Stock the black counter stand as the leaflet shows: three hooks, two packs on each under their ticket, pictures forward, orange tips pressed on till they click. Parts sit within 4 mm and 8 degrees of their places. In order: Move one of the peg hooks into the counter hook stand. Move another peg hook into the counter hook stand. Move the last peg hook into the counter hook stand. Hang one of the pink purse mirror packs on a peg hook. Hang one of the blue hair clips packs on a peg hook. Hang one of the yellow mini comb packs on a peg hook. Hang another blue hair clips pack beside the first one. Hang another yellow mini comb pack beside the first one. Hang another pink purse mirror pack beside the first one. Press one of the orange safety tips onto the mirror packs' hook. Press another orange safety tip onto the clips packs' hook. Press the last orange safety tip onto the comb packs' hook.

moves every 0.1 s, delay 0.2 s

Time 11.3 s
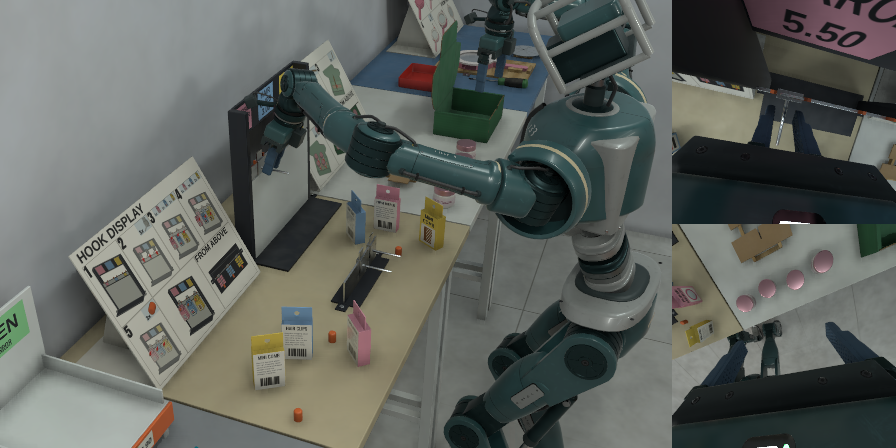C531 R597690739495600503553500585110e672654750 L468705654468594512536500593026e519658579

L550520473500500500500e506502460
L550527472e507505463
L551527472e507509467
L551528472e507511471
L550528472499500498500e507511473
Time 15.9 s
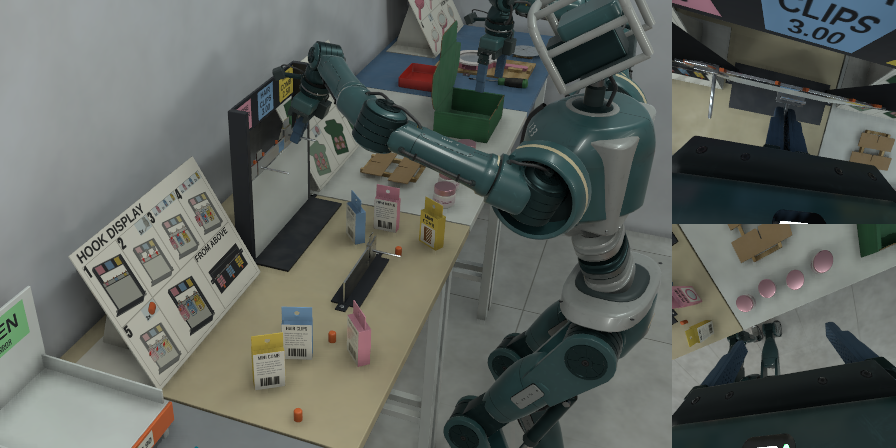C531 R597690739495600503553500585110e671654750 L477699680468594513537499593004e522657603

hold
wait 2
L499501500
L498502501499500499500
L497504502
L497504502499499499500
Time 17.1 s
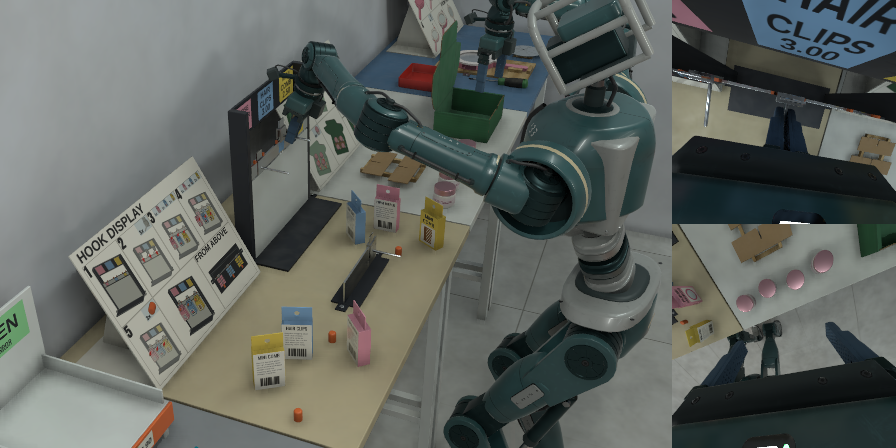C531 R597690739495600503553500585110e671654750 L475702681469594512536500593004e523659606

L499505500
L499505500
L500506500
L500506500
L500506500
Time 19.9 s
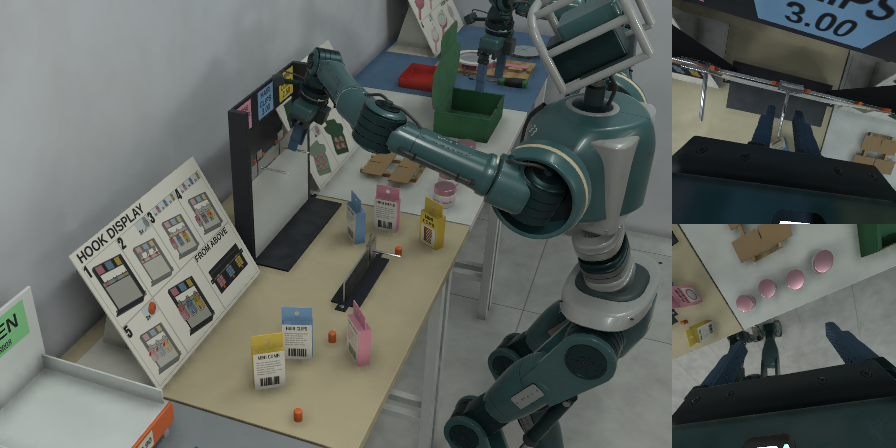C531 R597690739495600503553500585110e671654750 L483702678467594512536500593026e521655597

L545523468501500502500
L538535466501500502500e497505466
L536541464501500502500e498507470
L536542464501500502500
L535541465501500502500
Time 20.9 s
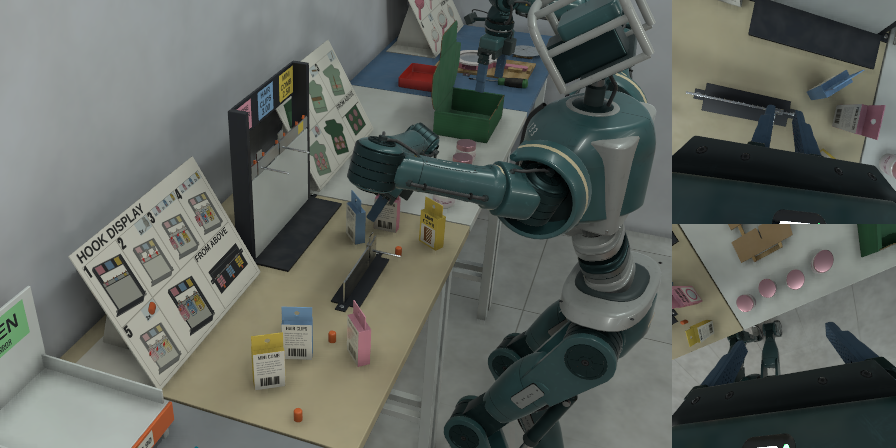C531 R597690739495600503553500585110e672654750 L525735644457589517536500593026e518665570

L501514499
L499504500500500500500
hold
L500500500
L500502500
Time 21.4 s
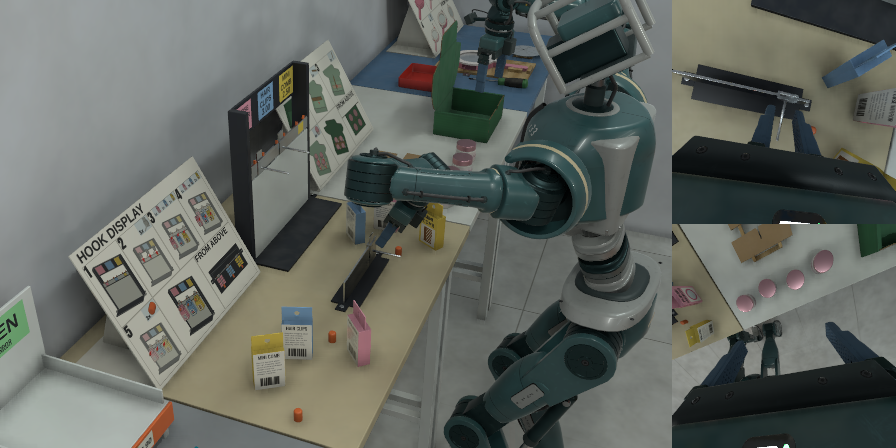C531 R597690739495600503553500585110e672654750 L527744642456588517536500593026e517669571

L499510501
L498519502500500501500e497508507
L498522502e497510508
L498520502500500501474e498512508
L498512501e499506505
L499505500e500503502
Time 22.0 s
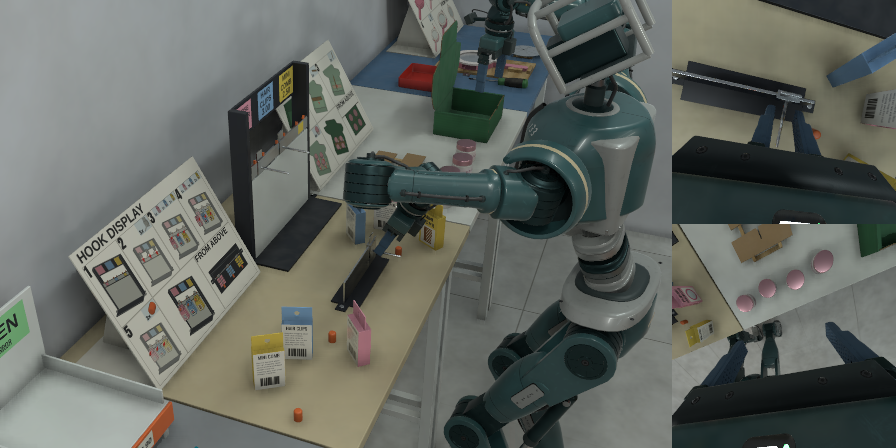C531 R597690739495600503553500585110e671654750 L526752642456588517536501593025e516674574

Le500500500
hold
hold
L500498500
L500490500
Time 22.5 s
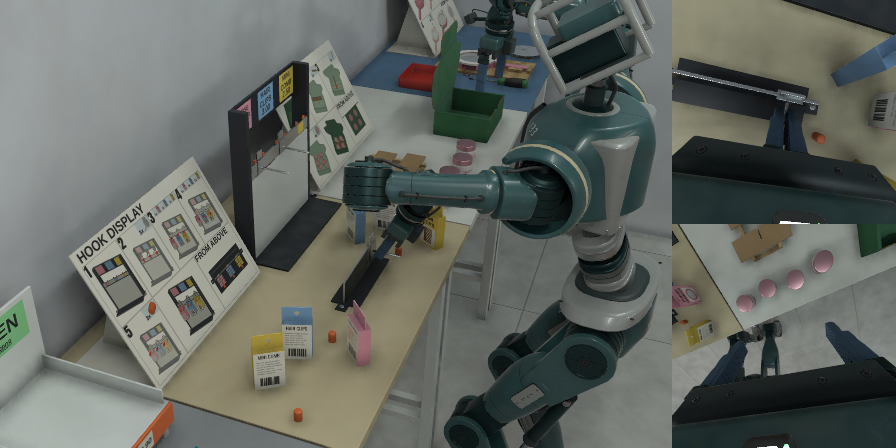C531 R597690739495600503553500585110e671654750 L525754643455588517536501593004e516674575

L500481500
L500474500
L498470502
L491466515
L482465529
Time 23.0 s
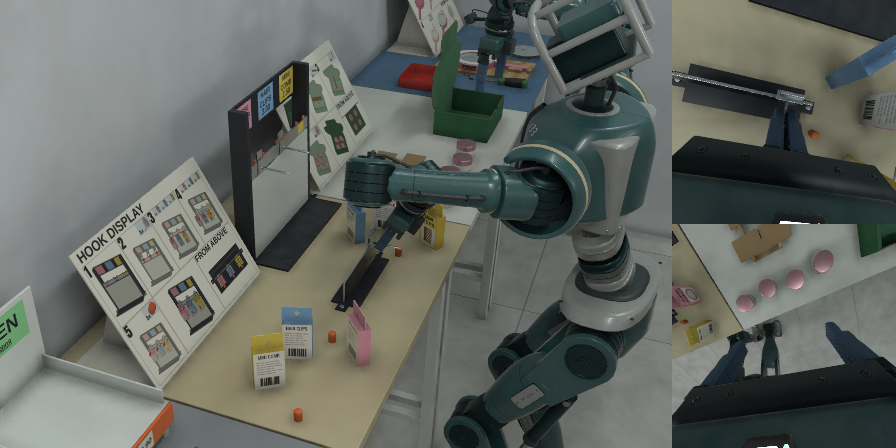C531 R597690739495600503553500585110e671654750 L526745643455588517536501593004e517668572

L475467540
L471468547501500501500
L471469549
L471469549e505487534
L470469549
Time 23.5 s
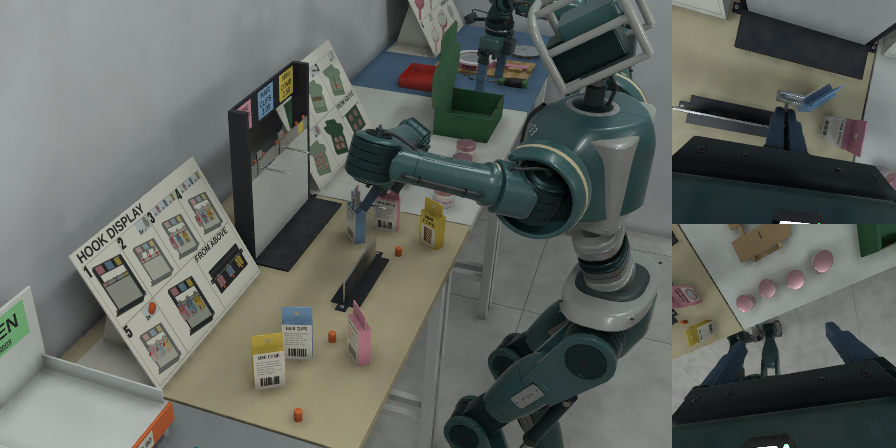C531 R597690739496600503553500585110e671654750 L514727661455588517536500593004e518660584

L470469549
L470469549
L470469549
L470470547
L473473543
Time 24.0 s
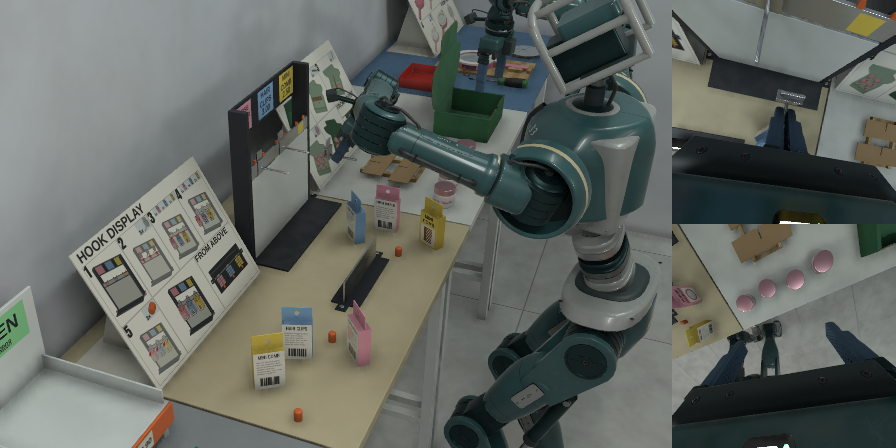C531 R597690739496600503553500585110e671654750 L498710687456588517536500593004e523656606

L479479534
L486486523
L492493511
hold
hold
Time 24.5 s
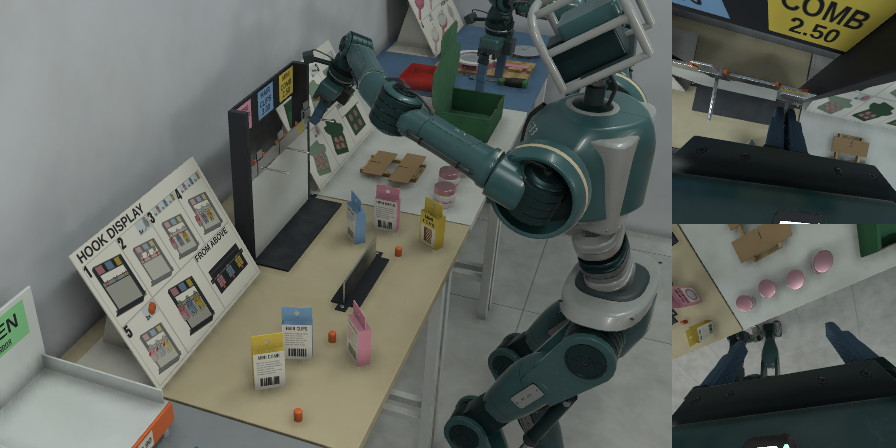C531 R597690739495600503553500585110e671654750 L487699706456588517536500593004e532658624

L499500499500500501500
hold
L500500500
hold
L499502501500500499500
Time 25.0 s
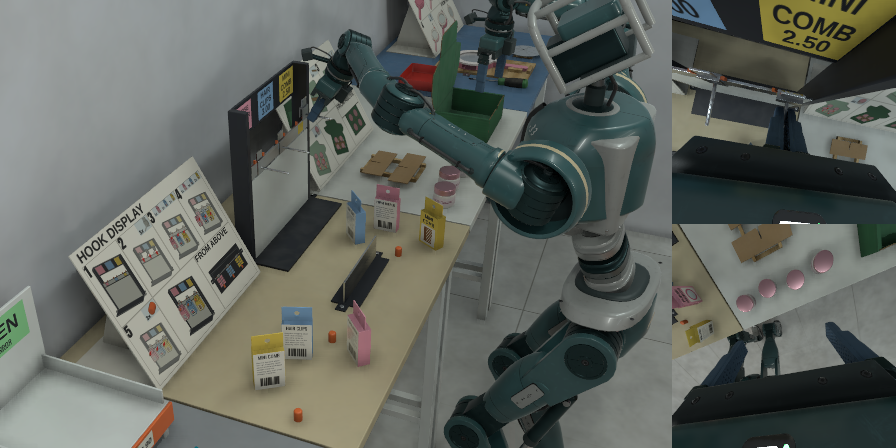C531 R597690739495600503553500585110e672654750 L487699706455588518536500593004e532658624

L497503501
L496503502499500499500
L496503502499500499500
L498505501
L498506500
L499506500
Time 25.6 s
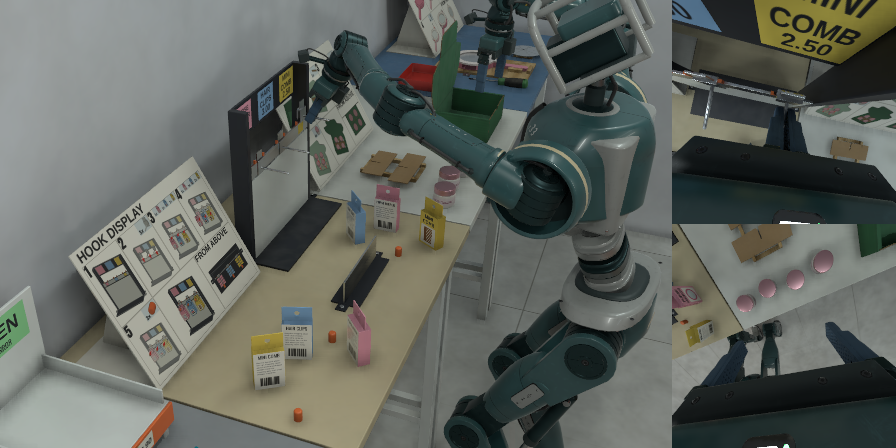C531 R597690739495600503553500585110e672654750 L486701706457589517536500593004e532660626

L499505500
L499505500
L499505500
L499505500
L500506500
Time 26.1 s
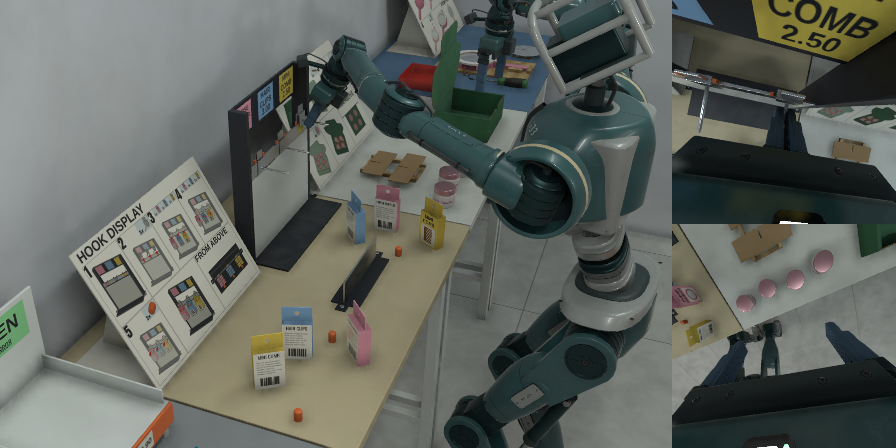C531 R597690739495600503553500585110e672654750 L485704706457589517536500593004e532661626

L500506500
L500506500
L500505500
L500505500
L500506500
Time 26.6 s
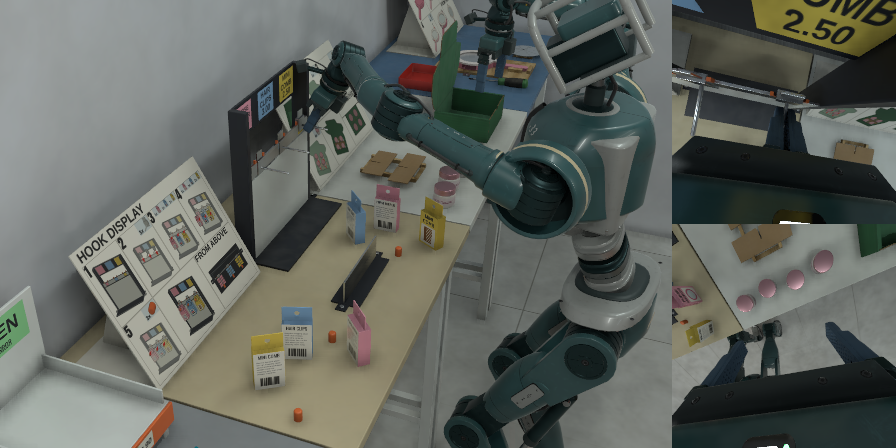C531 R597690739495600503553500585110e672654750 L485707706457589517536500593004e531663626

L500506500
hold
L501502500500500499500
hold
hold
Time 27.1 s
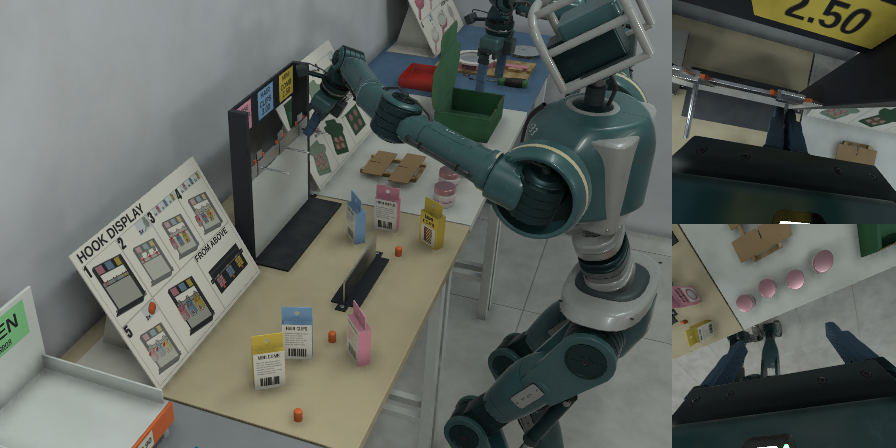C531 R597690739495600503553500585110e672654750 L485709706457589517536500593004e531664626

L500500500500500500500
hold
hold
hold
L500500500500500500512
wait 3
L501498500500500500510
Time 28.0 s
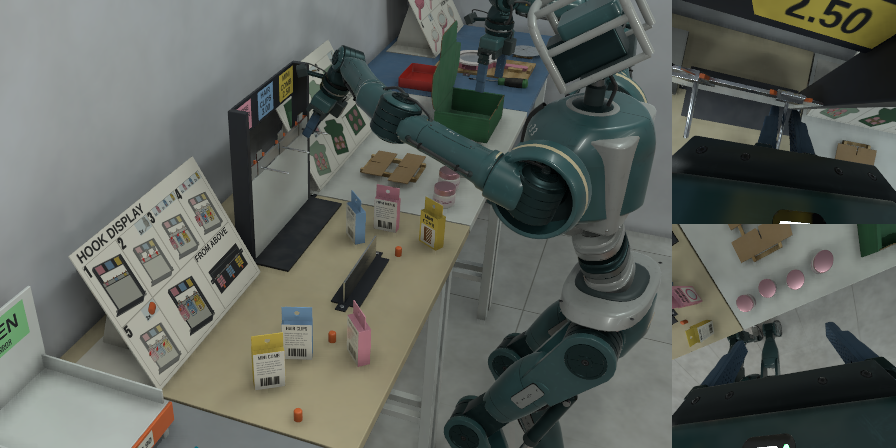C531 R597690739495600503553500585110e672654750 L485709706457589517536500593016e531664625

L504489499
L511482496500499500540
L525485489500495500540
L536495484500488500540
L536508483500478499536
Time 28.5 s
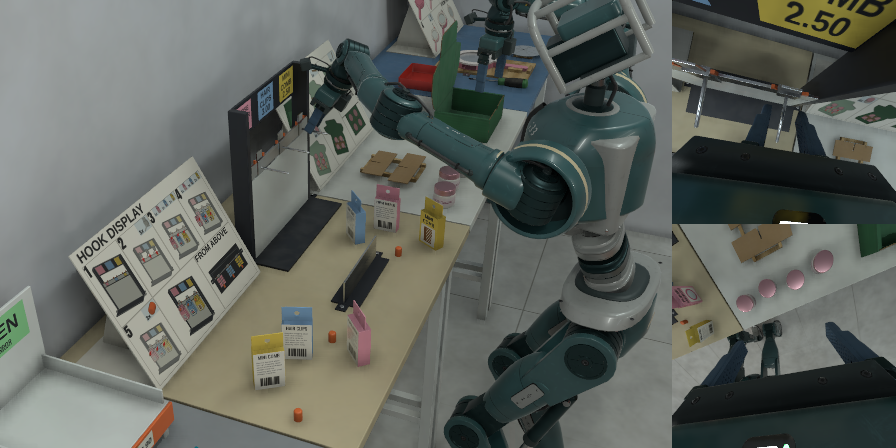C531 R597690739495600503553500585110e672654750 L490703704456588516533500594043e530659622

L532519485500468497500
L535526485500460495500
L538529484500456495500
L539530483501454495500
L540529484502455495500
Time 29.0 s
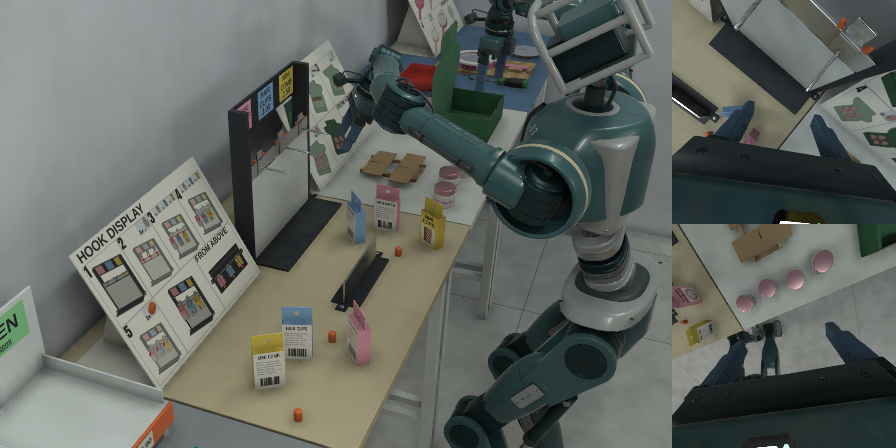C531 R597690739495600503553500585110e671654750 L510713696460591490474499596079e533659626

L537526486502459496500
L533523488502464497500
L526518491502471498500
L520514493502477498500
L514510495502484499500
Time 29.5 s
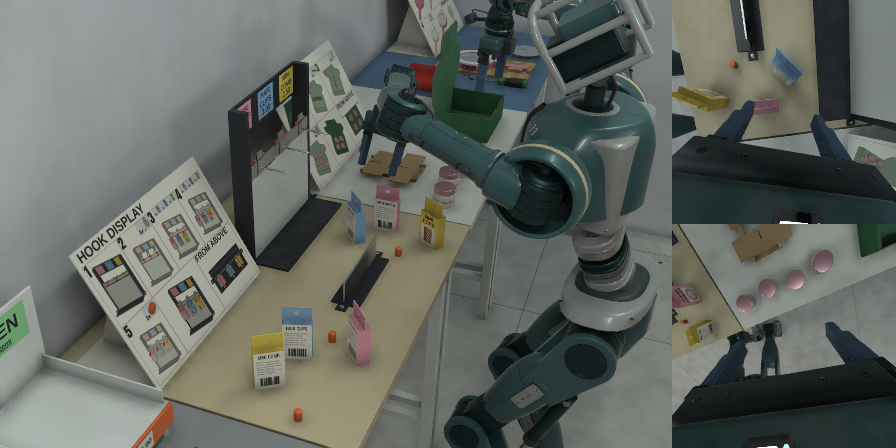C531 R597690739495600503553500585110e672654750 L528726689481594471417500556079e534666630

L509506497501490499500
L504503499
hold
hold
L500501500
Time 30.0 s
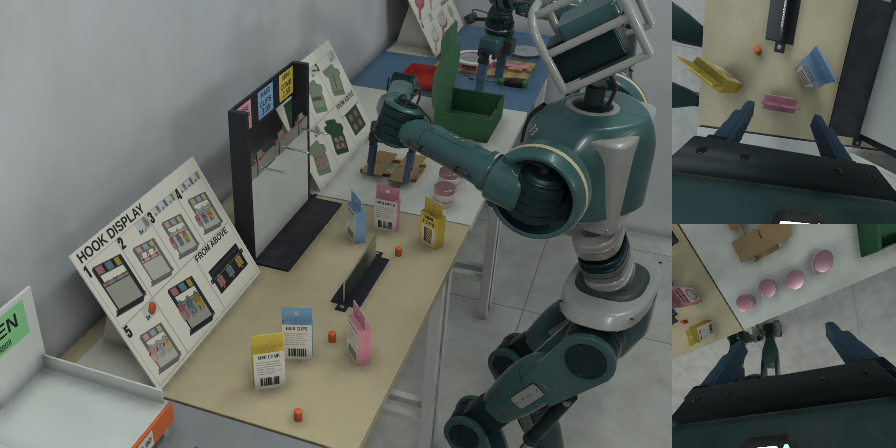C531 R597690739495600503553500585110e672654750 L533730688487594470409500541079e533668630

L500509499501499500500
L500519497501498500500
L500528495500498500500
L500531494500498500500
L500528494500498500500
L500523495501498500472
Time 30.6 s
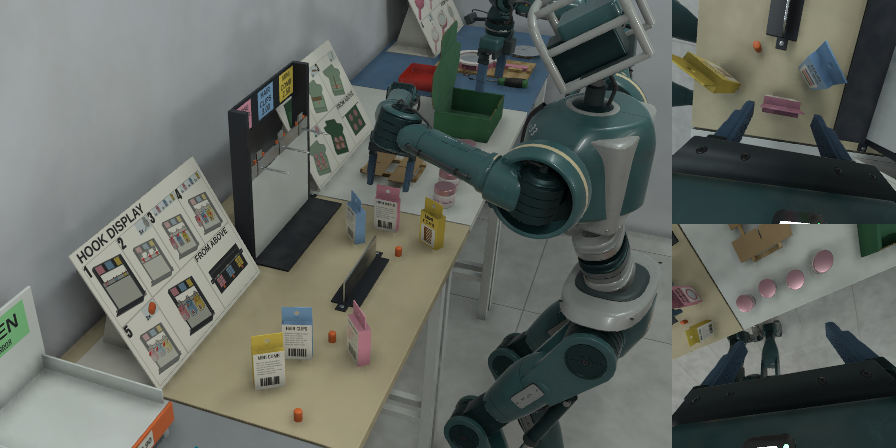C531 R597690739495600503553500585110e672654750 L533739686487595470408500539079e531674629

L500513498
L500504500500500500500
hold
hold
hold
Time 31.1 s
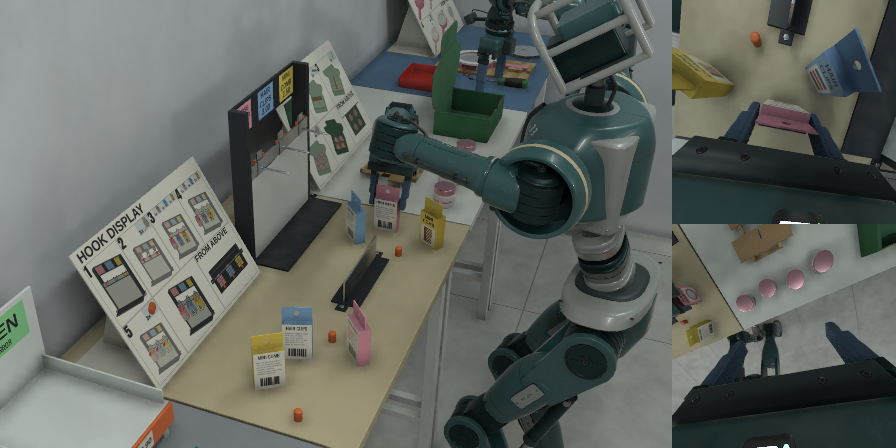C531 R597690739495600503553500585110e672654750 L533747685488595470407500537058e531677628

L500498500
L500488500500500500493
L500476500500500500504
L500459500e501474496
L500445500
L499436500
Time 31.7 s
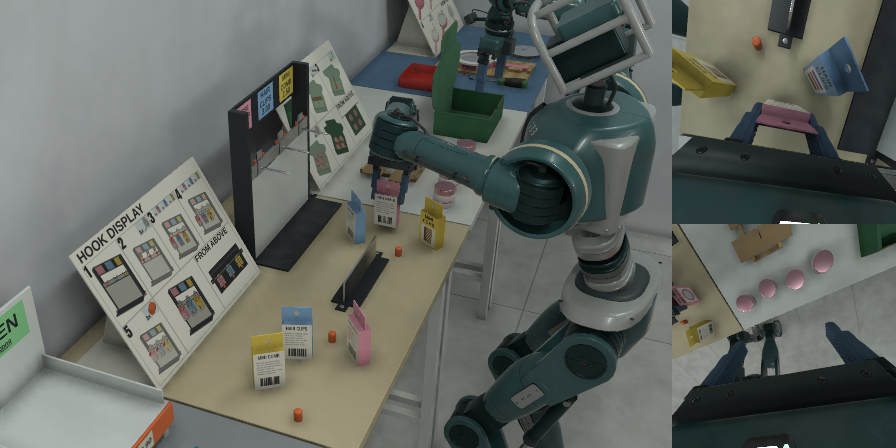C531 R597690739496600503553500585110e672654750 L533737685488595471407500537057e531671627

L497438498500501500500e507465494
L489447492500508500500e505464489
L479461486499517500500e501468480
L467483478499527500500e492478471
L457502472500535500500e482491460
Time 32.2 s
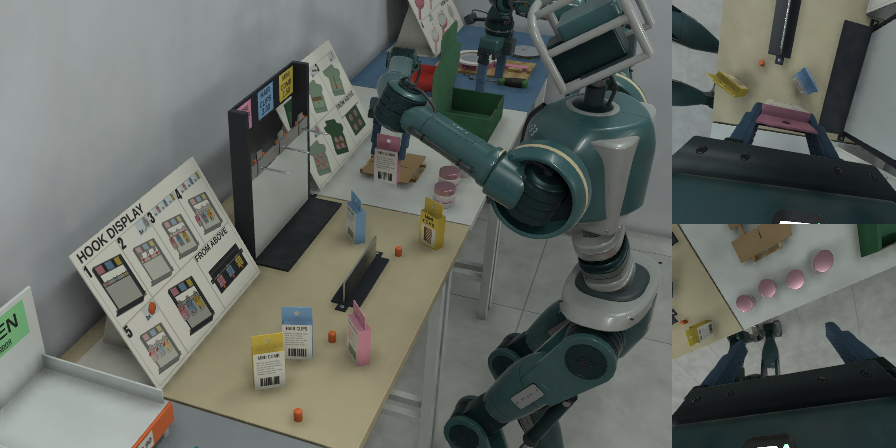C531 R597690739495600503553500585110e672654750 L530709682485595472411500545057e533652622

L451511468500540500500
L448512466500543500500
L449513467500544500500
L450512467500544501500
L456511470500539501500
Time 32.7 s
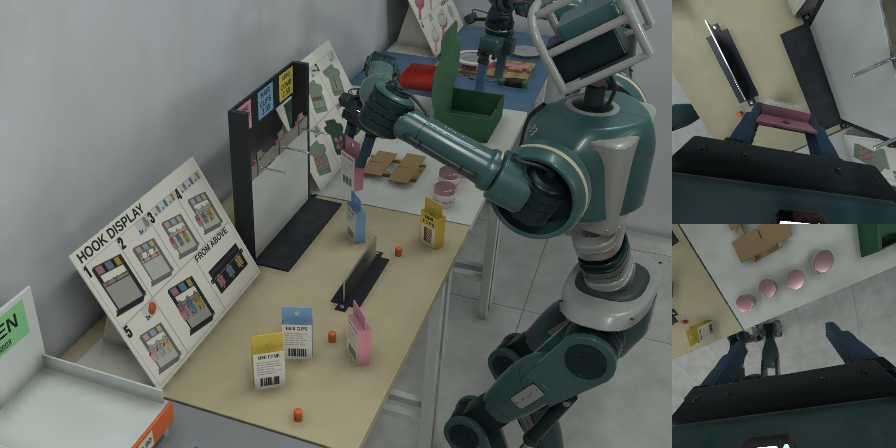C531 R597690739495600503553500585110e672654750 L505710666470595488461499592057e522653595

L462509474499534500500
L469507480499528500500
L475506484500522501500
L483504489500515501500
L490502493500510500500
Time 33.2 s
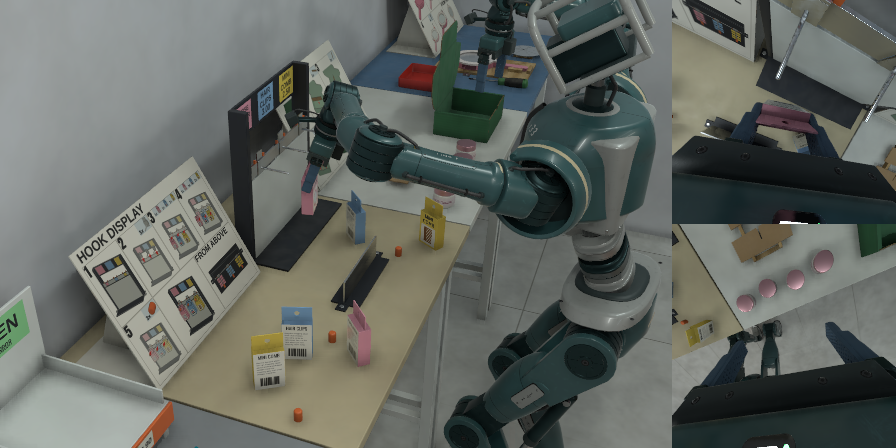C531 R597690739495600503553500585110e672654750 L484716652468594508524499597057e518661573

L496501497500505500500
hold
L500500500
hold
L499500500
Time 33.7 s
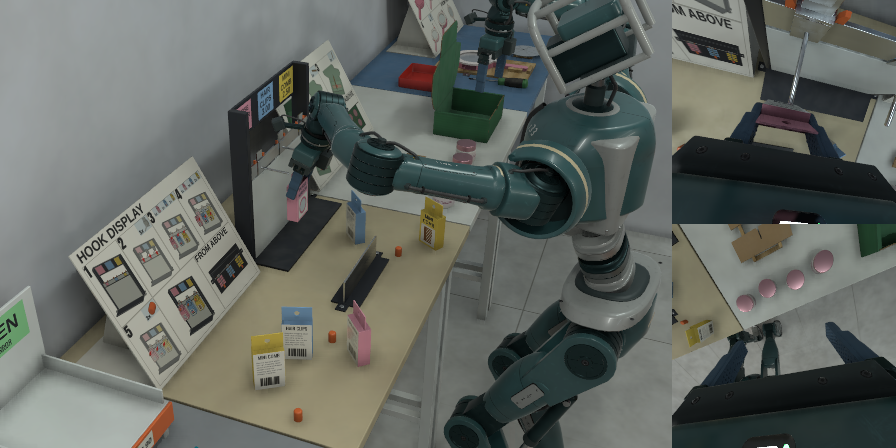C531 R597690739495600503553500585110e672654750 L480717649469594512536499593057e518662570

L495501502
L491501504499501500500
L489501504
L489500504
L487500505
L485499506
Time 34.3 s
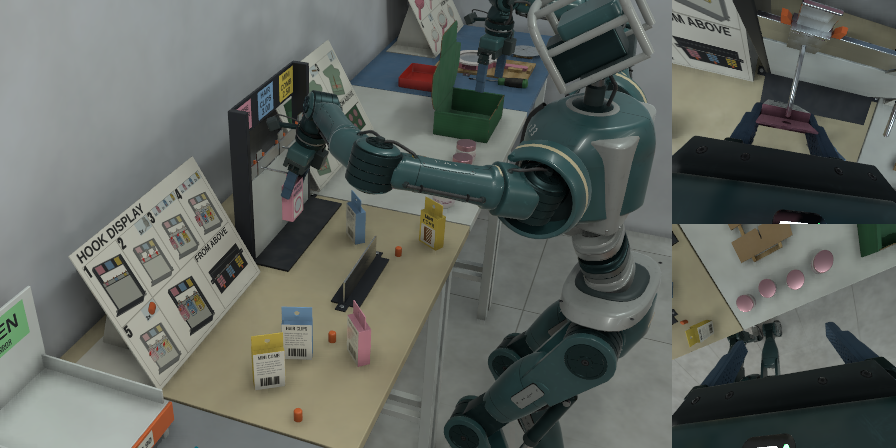C531 R597690739495600503553500585110e672654750 L476717651469594512537500593057e518663574

L482499507
L480499508
L481500508
L485501506
L492501503
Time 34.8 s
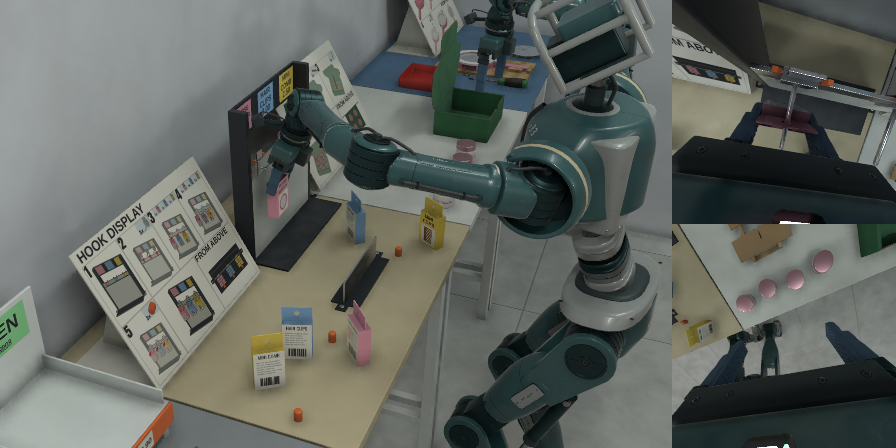C531 R597690739495600503553500585110e672654750 L466717655470595512537500593057e517664581

hold
hold
L500500500500500500511
hold
hold
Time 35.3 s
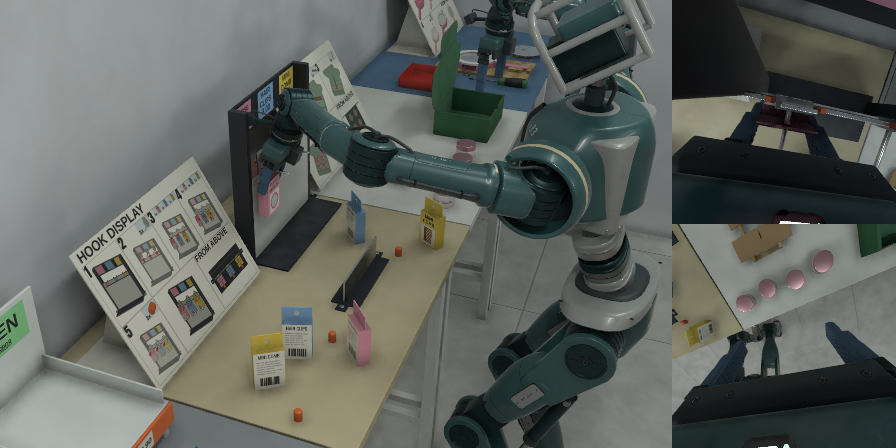C531 R597690739495600503553500585110e672654750 L464717655469594512537500593057e517665583

hold
L501499499500500500511
L509498496
L520497492
L535494486
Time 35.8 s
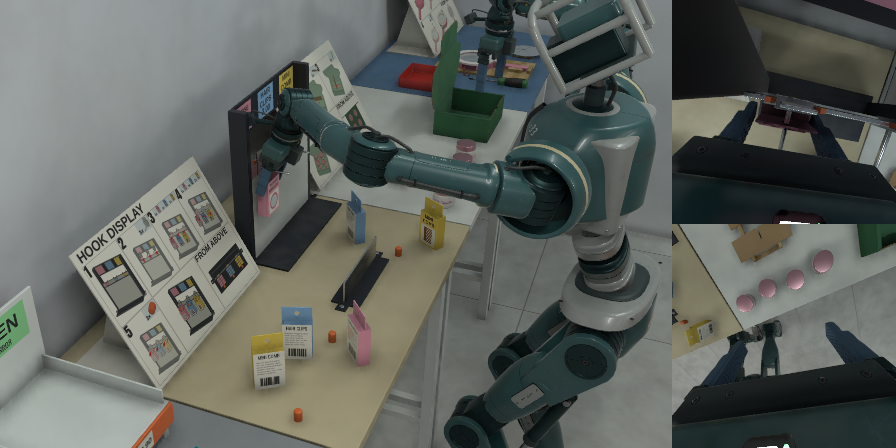C531 R597690739495600503553500585110e672654750 L464717655469594512537500593079e517665581

L546492485500498500500
L548499497501490501500
L546509513501482502500e501491513
L545517526500476502500e500491536
L543520532500473503500
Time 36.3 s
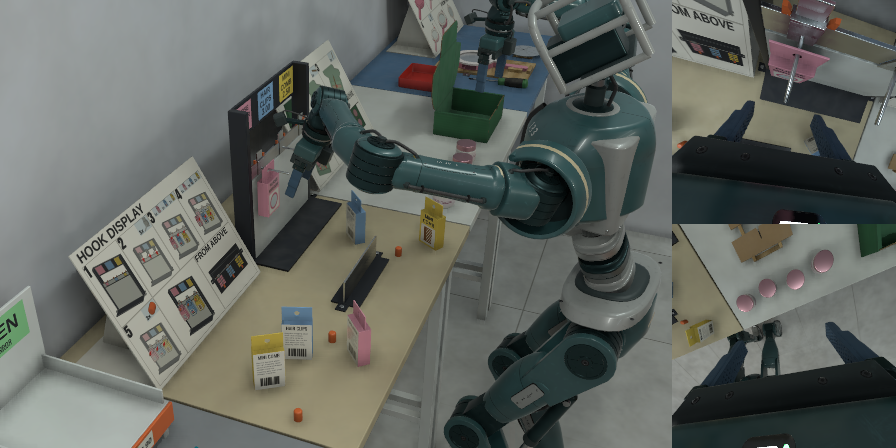C531 R597690738495600503553500585110e672654750 L485716652466594510527500596079e518661574

L542521533500472503500
L539520531500474503500
L533517526500478503500
L526513521500483502500
L519509515500488501500
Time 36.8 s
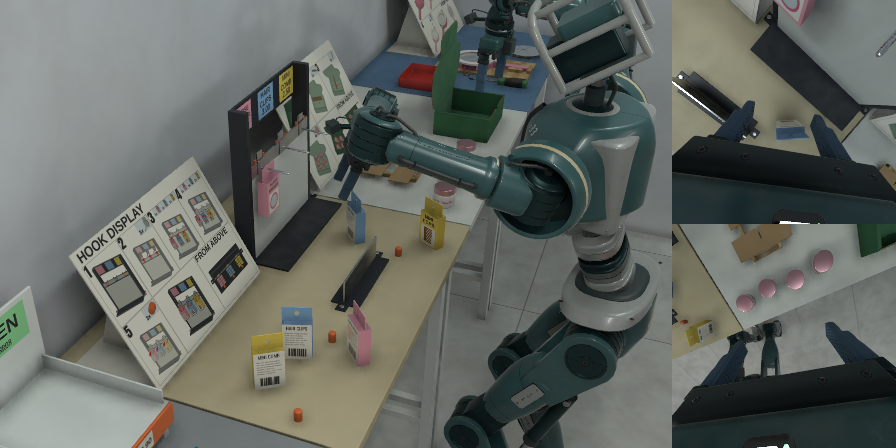C531 R597690739496600503553500585110e671654750 L507726668460591492480500598079e521661602

L512506509500492501500
L505503504
L501501501500499500500
hold
hold
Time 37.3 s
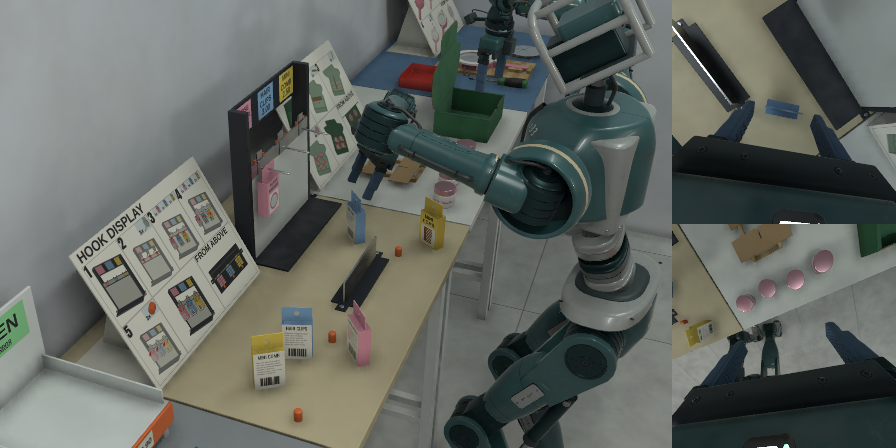C531 R597690739495600503553500585110e671654750 L515730674461591485463500593079e523662611

L499509500
L498519500
L497527499500499500500
L496530499
L496528499500499500500
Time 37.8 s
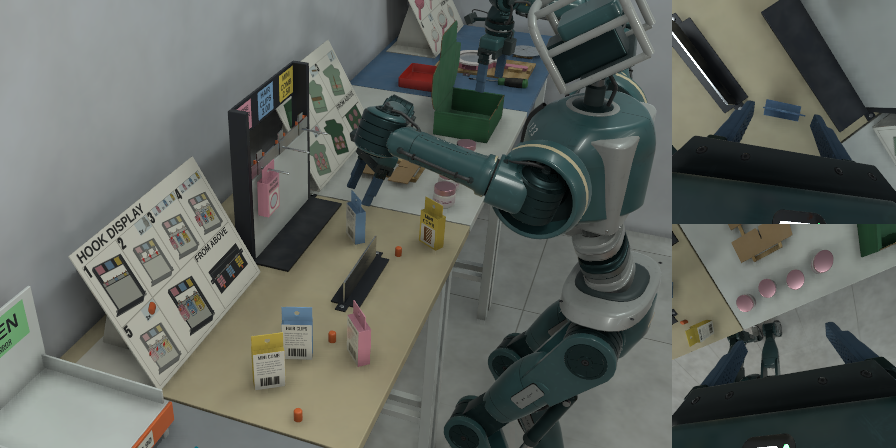C531 R597690739495600503553500585110e672654750 L514737674461591484463500593079e523666612

L497522499500499500473
L499512499
hold
hold
hold
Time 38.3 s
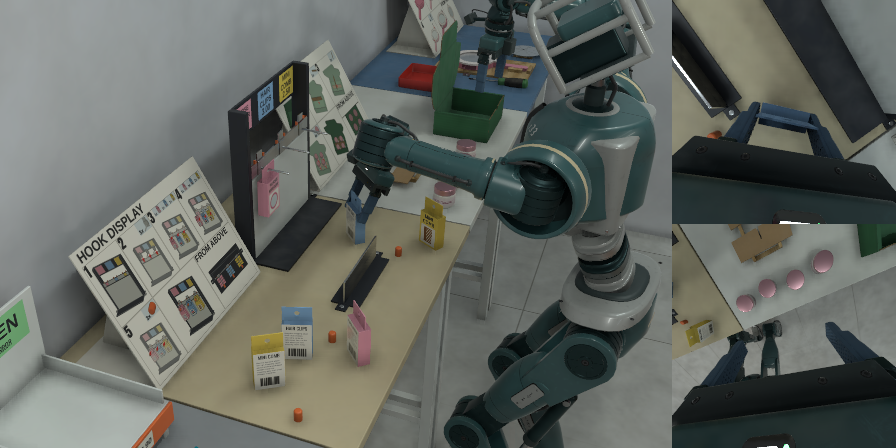C531 R597690739495600503553500585110e672654750 L513746674461591484462500592058e522671613

hold
L499498500500500500493
L499490500500501500504
L498481500500502500500
L492476501500508500500
L484474502500515500500
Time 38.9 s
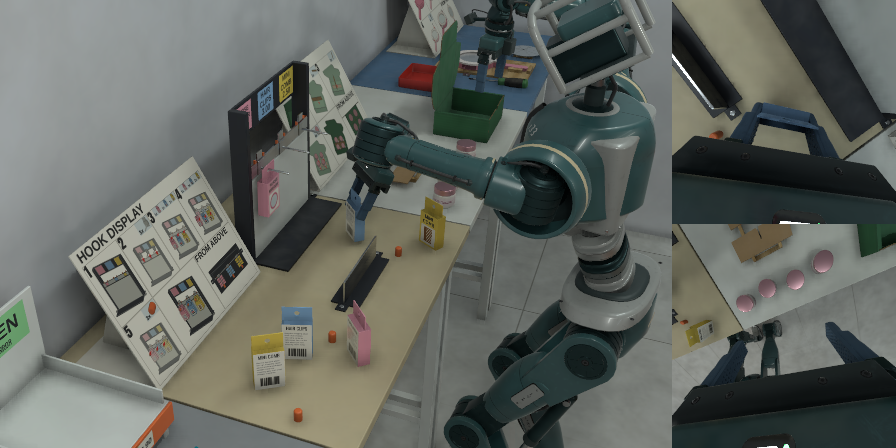C531 R597690739495600503553500585110e672654750 L512742674461591484463500593057e522669612

L475472502500522500500
L470470503500526500500
L468468503500529500500e496485474
L470469503500528500500
L475474502500524501500
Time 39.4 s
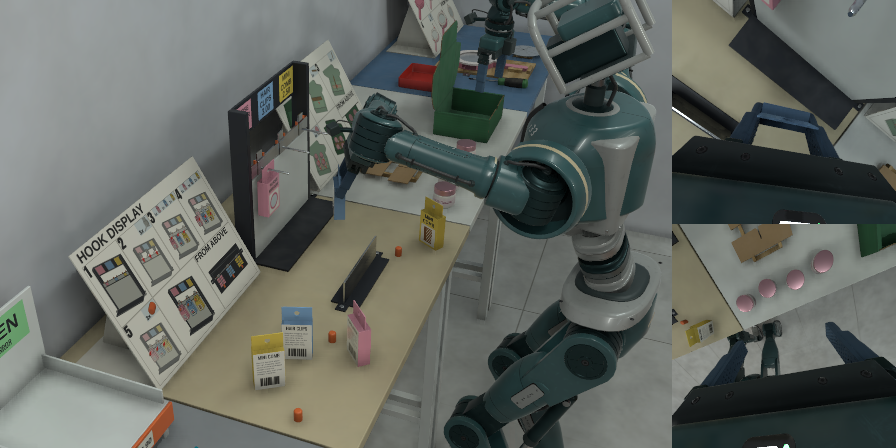C531 R597690739495600503553500585110e672654750 L499726675458591501504500600057e520662600

L479479502500520501500
L486485502500514500500
L491491501500508500500
L496496501500504500500
hold
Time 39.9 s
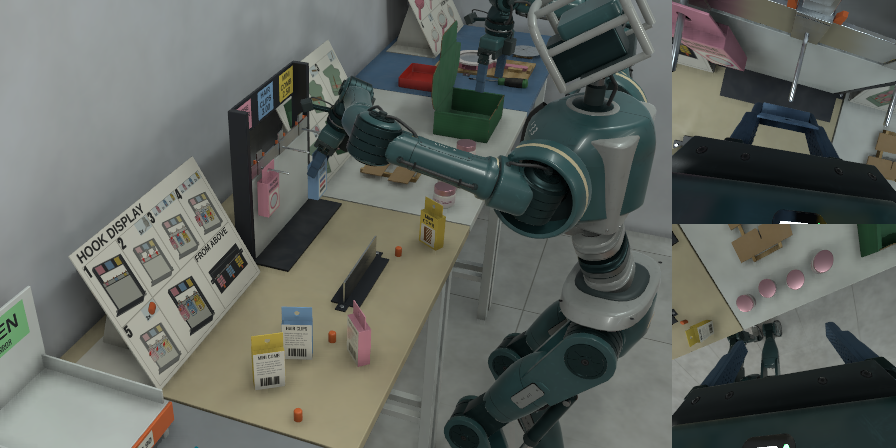C531 R597690739495600503553500585110e672654750 L489716675460590515535500594057e519660593

hold
hold
L496502501
L491504502500500501500
L490503503
L490501504
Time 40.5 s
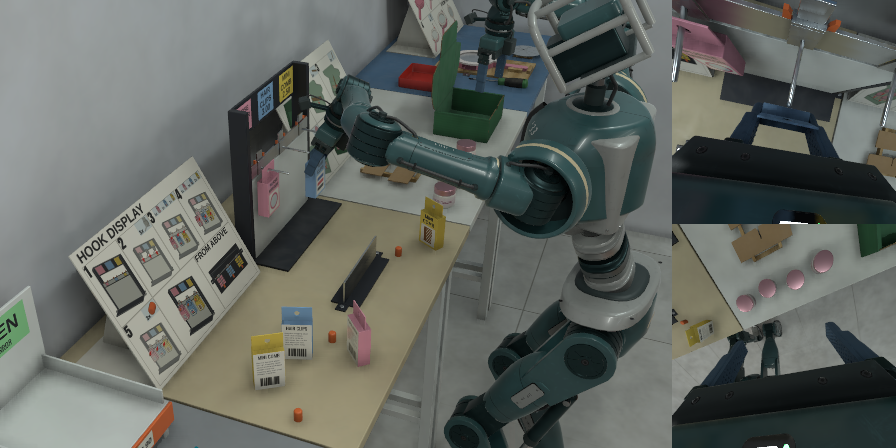C531 R597690739495600503553500585110e672654750 L488716676460590515536500593057e519660593

L488499505
L484499506
L481499507
L481500508
L483500507
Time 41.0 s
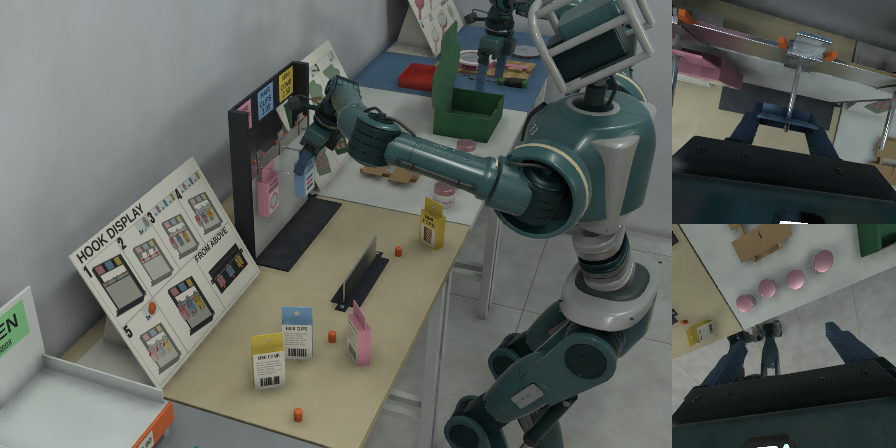C531 R597690739495600503553500585110e672654750 L481717678460590515536500593057e519662597

L487501506
L492501503
hold
hold
hold
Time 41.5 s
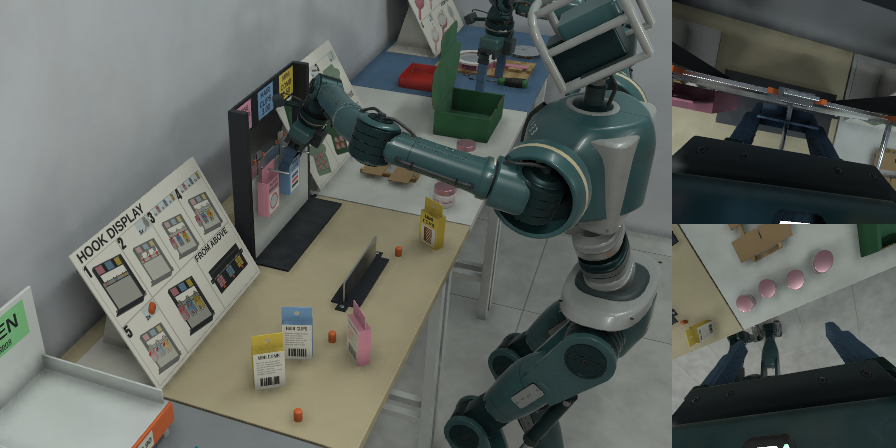C531 R597690739495600503553500585110e672654750 L474717681460590515536500593057e520664601

L500499500500500500511
hold
hold
hold
L505500498500500500511
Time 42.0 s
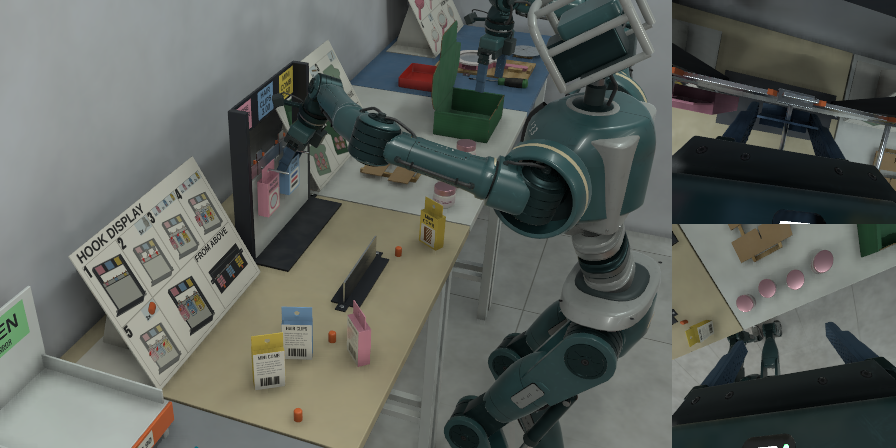C531 R597690739495600503553500585110e672654750 L474717681460590515536500593068e520664601

L515499494
L528495488500499500500
L541491482
L538492472500494499500
L521497459500486499500e500488469
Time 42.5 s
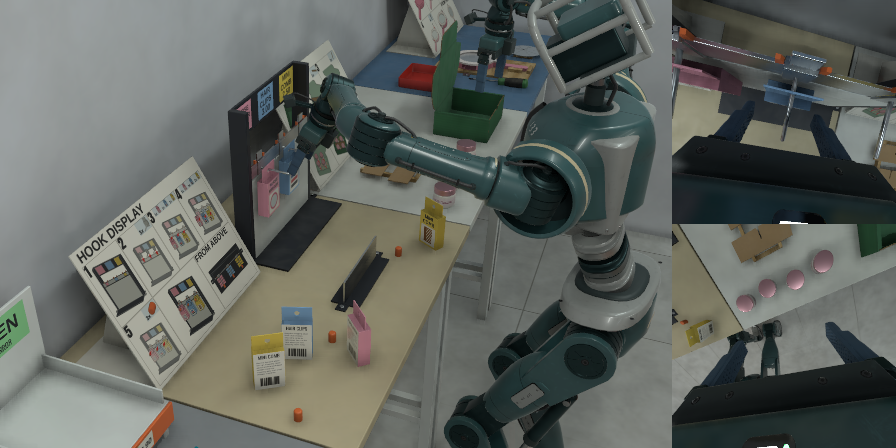C531 R597690739495600503553500585110e672654750 L485715677459590515536500593079e519660594

L503503448500478499500e501491467
L493507441500472499500e500499465
L488508436499469499500e500504464
L487508435499469499500e502503464
L487508436500469500500e504504465
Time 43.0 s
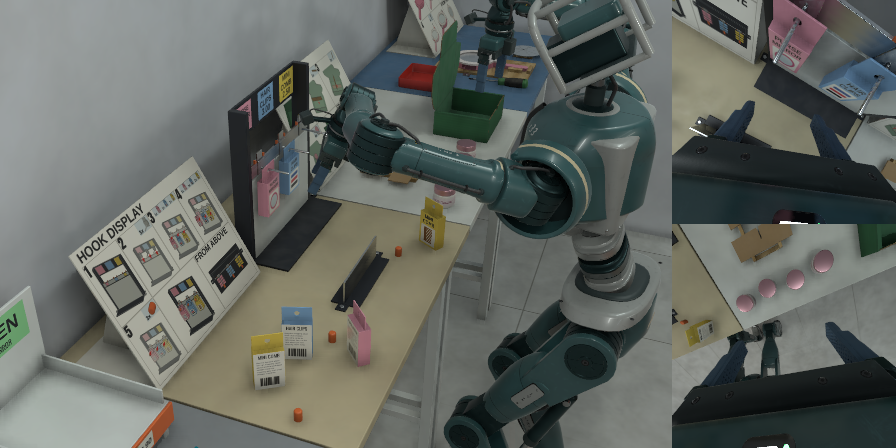C531 R597690739495600503553500585110e672654750 L488716649457590498495500600079e519658576

L488509436500468500500e505506465
L488509436499469500500
L488508436499469500500
L489508436500469499500
L489508438500470500500
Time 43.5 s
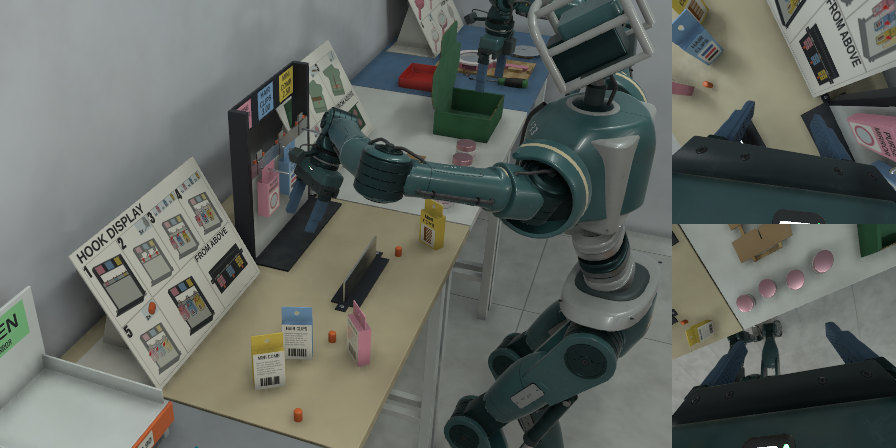C531 R597690739495600503553500585110e672654750 L481721614465590475441500581079e522661556

L489509437499469500500
L490509438499469500500e511510475
L490508438499469500500e511508478
L490507438499469500500e511508480
L490507441500470500500
